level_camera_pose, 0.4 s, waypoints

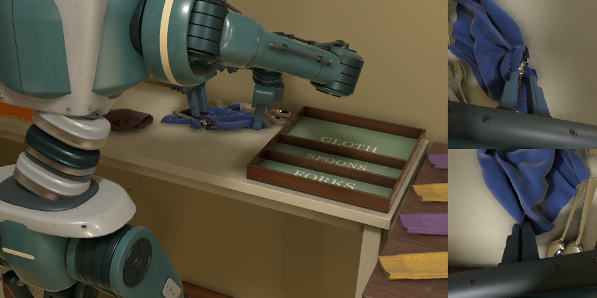R 88 703 1474, -12 98 13, 10 -12 99, 3. L -53 669 1479, 14 99 10, -67 17 -72, 14. Base. Camera 719, 0 46 89, 100 -1 0
R522676619488598513510488599003 L487667620514599510433517428014 B500500500

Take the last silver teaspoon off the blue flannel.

R522676619488598513510488599000 L485669623513598512434517427014
